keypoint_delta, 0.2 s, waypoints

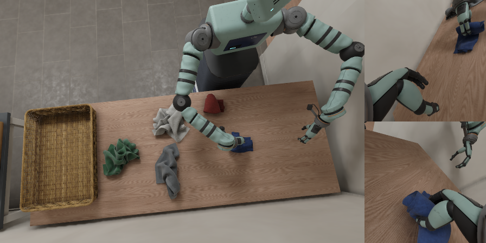R 292 1145 112, -1 100 0, 100 1 8, 15, tips 14 28 104, 18 55 105, 3 56 105. L 618 1045 140, 0 100 1, 38 0 93, 45, tips 12 -10 105, 18 -68 105, 3 -68 105. Base. Camera 1186, -1 98 20, 100 1 0

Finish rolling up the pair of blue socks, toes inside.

R514499502485495499455499496t500508498i500494499m500498499 L500500500t500500500i500500500m500500500 B500500500
